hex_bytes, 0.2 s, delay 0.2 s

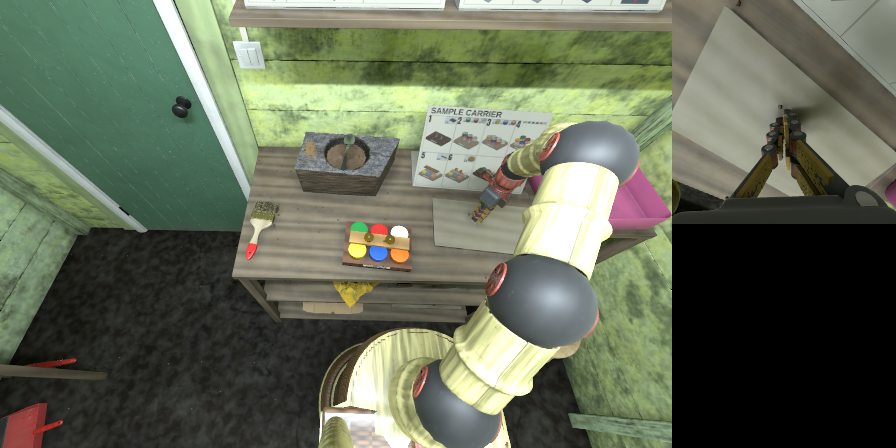R 512 893 548, 0 100 0, 84 0 55, 0. Base. Head 2 60. Camera 1720, 0 86 50, 100 0 0

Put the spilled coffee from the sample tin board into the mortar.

8107FA76D800800800FA5800800800800800
